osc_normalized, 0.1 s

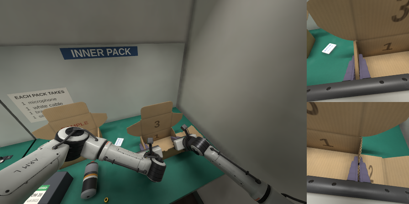R 621 -61 21, 65 35 -67, 48 -88 0, 3. L 529 127 37, 72 39 -57, 48 -88 0, 9. Base. Camera 157 11 590, 84 11 -53, 13 -99 0

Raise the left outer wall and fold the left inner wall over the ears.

[0.000, 0.000, 0.000, 0.000, 0.000, 0.000, 1.00, 0.000, 0.000, 0.000, 0.000, 0.000, 0.000, 1.00, 0.000, 0.000, 0.000]
